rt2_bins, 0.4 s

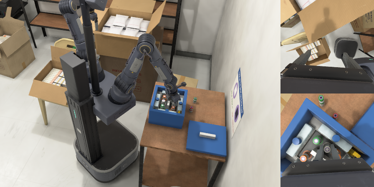R 282 -442 113, 23 -6 -97, -26 -97 0, 23. L 311 455 292, 0 0 -100, 0 -100 0, 110. Base. Camera -754 -1111 1436, 51 48 -72, 71 -71 2

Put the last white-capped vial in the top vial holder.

0 128 128 128 128 128 128 167 128 128 128 128 128 128 0 128 128 128
